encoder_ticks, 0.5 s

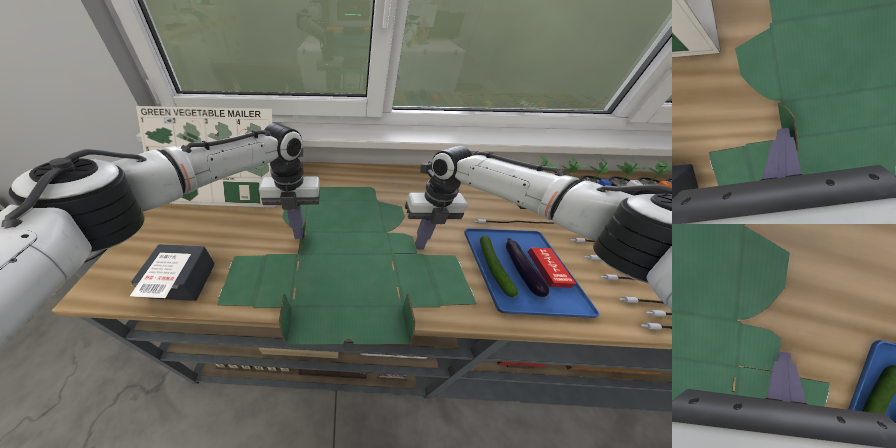R joints 79 26 -93 53 87 -77 27, 599 -238 12, 0 1 -100, 1 -100 -1, 0. L joints 85 10 -97 49 92 -80 39, 598 101 58, -1 -1 -100, 1 -100 1, 0. Torso joints 330. Base. Head 0 45. Camera 152 0 542, 71 0 -71, 0 -100 0
2944,2346,986,2656,3042,1172,2360,0,3015,2161,941,2603,3100,1133,2494,0,330,0,0,2048,2048,2561

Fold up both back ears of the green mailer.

2942,2340,988,2645,3044,1174,2354,0,2956,2059,943,2476,3074,1172,2477,0,331,0,0,2048,2049,2561
